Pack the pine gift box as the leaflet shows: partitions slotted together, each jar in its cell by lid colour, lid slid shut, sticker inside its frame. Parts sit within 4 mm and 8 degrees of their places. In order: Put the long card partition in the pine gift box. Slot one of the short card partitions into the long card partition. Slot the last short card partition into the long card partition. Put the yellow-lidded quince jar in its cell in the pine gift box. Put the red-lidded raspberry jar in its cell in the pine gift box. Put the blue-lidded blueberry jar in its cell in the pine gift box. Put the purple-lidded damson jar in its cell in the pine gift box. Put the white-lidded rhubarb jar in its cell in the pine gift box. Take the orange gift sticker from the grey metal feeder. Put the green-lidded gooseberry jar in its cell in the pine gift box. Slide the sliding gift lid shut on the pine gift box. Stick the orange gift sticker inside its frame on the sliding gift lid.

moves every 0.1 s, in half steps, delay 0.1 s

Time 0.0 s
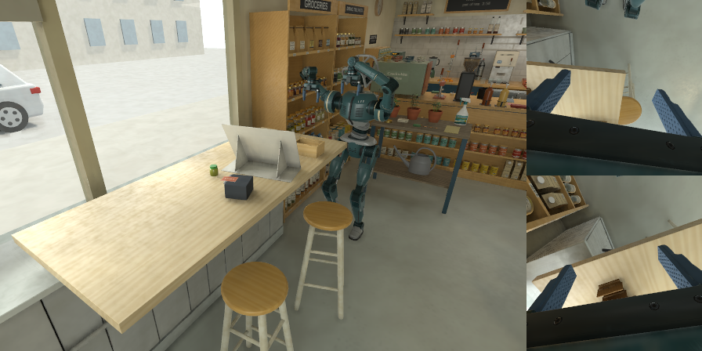C525 R589617831500600500573501432110e589576905 L652599793500600500574500433110e704578750

hold
R500494500 L500494500
R500480500e500482500 L500480500e500482500
R500464500e500464500 L500464500e500464500
R500456500e500456500 L500456500e500456500
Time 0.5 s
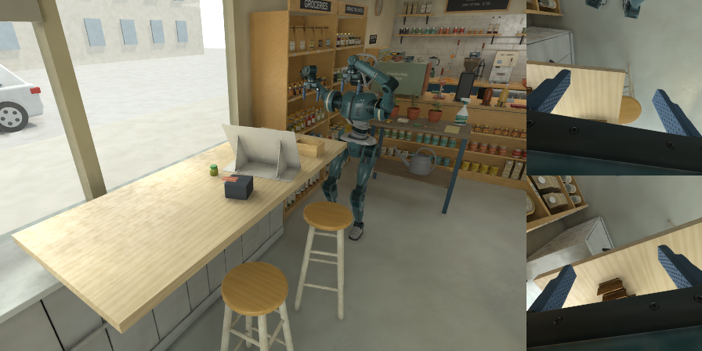C525 R589614831500600500573500432110e590574905 L652596793500600500574500433110e703577750

R500456500e500458500 L500456500e500458500
R500464500e500460500 L500464500e500460498
R500478500e498472502 L500478500e500472496
L500494500
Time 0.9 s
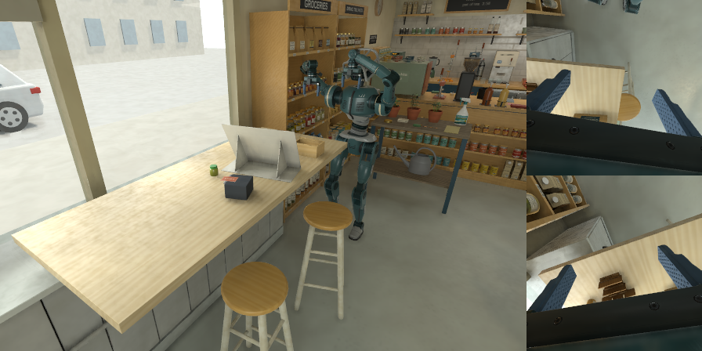C525 R589605831500600500573501432110e590565904 L652587793500600500574500433110e703567750

hold
hold
hold
hold
R500500500 B501501499
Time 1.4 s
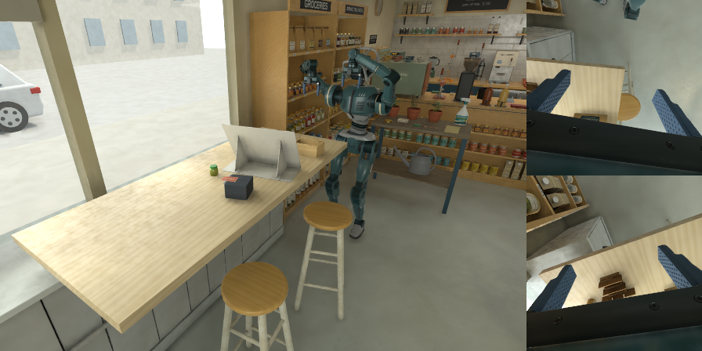C525 R589605831500600500573501432110e589564905 L652587793500600500574500433110e703566750

B505505498
B511511495
B517517493
B522522491
